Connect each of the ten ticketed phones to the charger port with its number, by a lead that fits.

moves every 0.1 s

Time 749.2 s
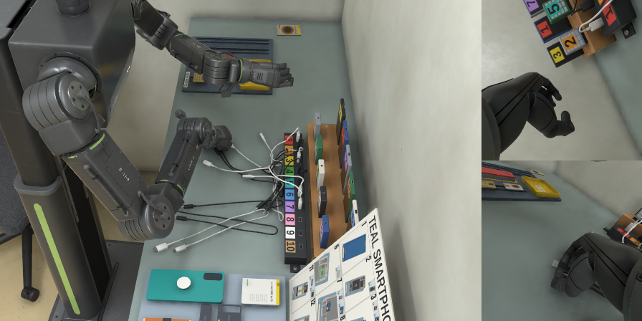C544 R484775547480593532584500554004t514527590i515551591m505537558r491535551l482533546e453734447 L533732570564530570425506566013t514478590i514443591m505464562r492466556l482467550e442724613

R497499506t500502499i501497499
R497499507
R497499508
R497499508
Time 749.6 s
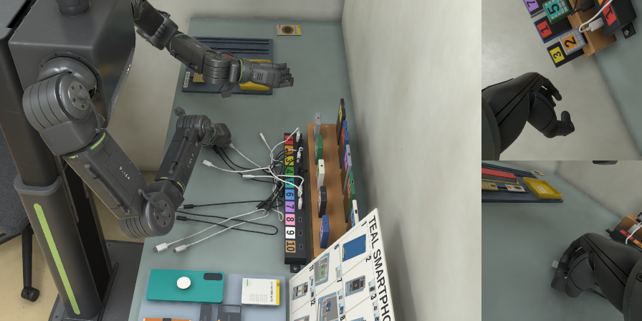C544 R483775549479593532584500554004t514527590i516551591m505537558r491535551l482534546e452735449 L533732570564530570425506566013t514478590i514443591m505464562r492466556l482467550e442724613

R498500505
Ri500499500
Rt500501500
Rt500499500i500501500
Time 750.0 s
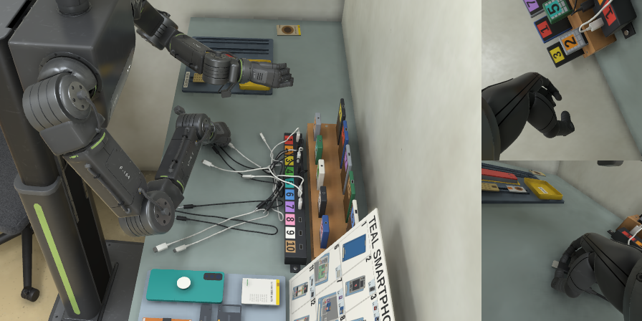C544 R483775550479593532584500554004t514527590i516551592m505537558r491535551l482534546e452735450 L533732570564530570425506566013t514478590i514443591m505464562r492466556l482467550e442724613

Rt500498500i500501500
Rt500498500i500502500
Rt500497500i500503500
Rt500497500
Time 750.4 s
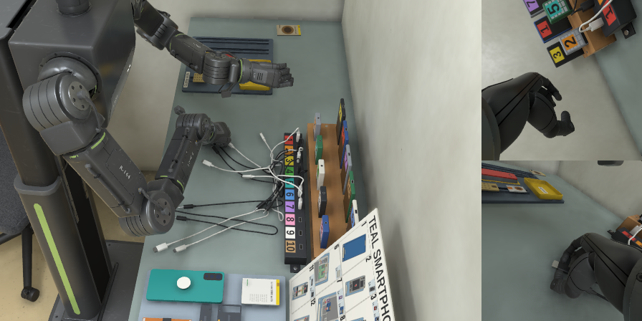C544 R483775550479593532584500554008t514524590i516553591m505537558r491535551l482534546e452735450 L533732570564530570425506566013t514478590i514443591m505464562r492466556l482467550e442724613

Rt500497500
hold
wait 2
R501500497500497500500
R502500494500494500500
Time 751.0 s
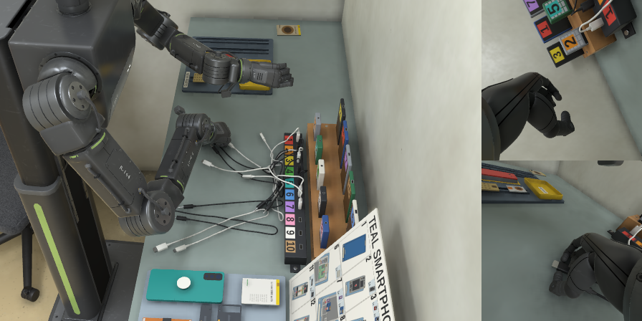C544 R483775550479593532584500554011t514522590i516555591m505537558r491535551l482534546e453735450 L533732570564530570425506566013t514478590i514443591m505464562r492466556l482467550e442724613

R504501492500491500500t500501500
R504501491500490500500 L499499499
hold
R501500496500496500500
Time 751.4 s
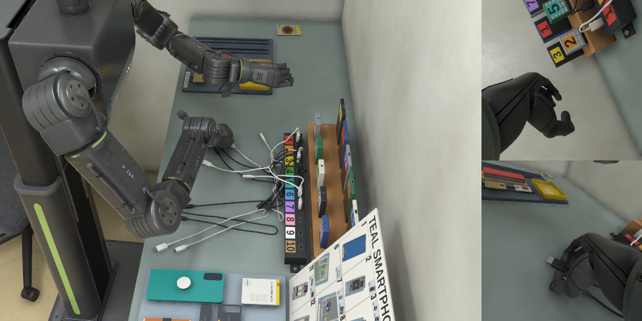C544 R484775548476593529578500562010t515523590i516554591m505537558r491535551l482534546e457732447 L533732570564530570425506566013t514478590i514443591m505464562r492466556l482467550e442724613

R500500498i499501500
Rt498499501
hold
Ri500501501
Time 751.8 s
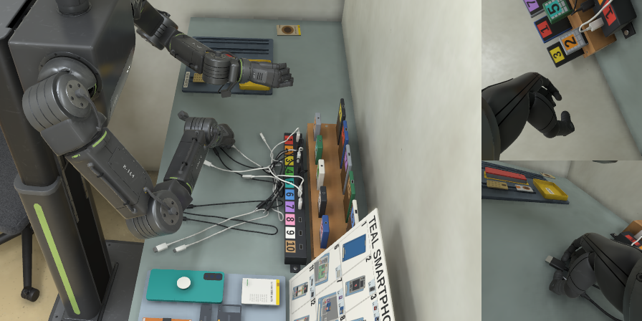C544 R484775548476593529577500563010t515523590i515555591m505537558r491535551l482534546e457732447 L533732570564530570425506566013t514478590i514443591m505464562r492466556l482467550e442724613

hold
hold
hold
Rt498499501
